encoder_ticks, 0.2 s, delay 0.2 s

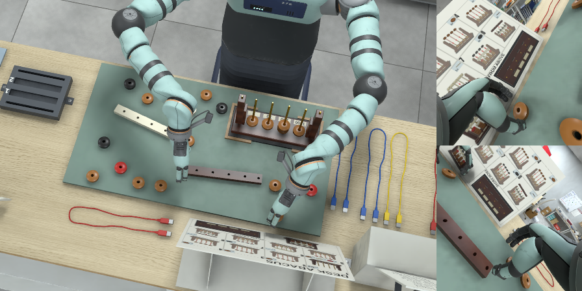R joints 109 59 -81 82 97 -72 66, 692 -165 934, 0 0 -100, 99 14 0, 50, tips 13 8 105, 17 70 105, 4 71 106. L joints 103 39 -70 52 99 -68 33, 757 112 898, 0 0 -100, -93 37 0, 49, tips 12 -8 104, 18 -70 105, 3 -70 105. Torso joints 130. Base. Camera 1327 0 2583, -40 -5 -92, -18 98 3
3288,2720,1126,2985,3152,1226,2794,50,13,8,105,17,70,105,4,71,106,3218,2497,1248,2638,3179,1280,2426,49,12,-8,104,18,-70,105,3,-70,105,130,0,0,2048

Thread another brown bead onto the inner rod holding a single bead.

3218,2704,1138,2843,3152,1315,2623,50,13,9,105,17,70,105,3,70,106,3213,2495,1247,2636,3178,1284,2424,50,12,-8,104,18,-70,105,3,-70,105,132,0,0,2048
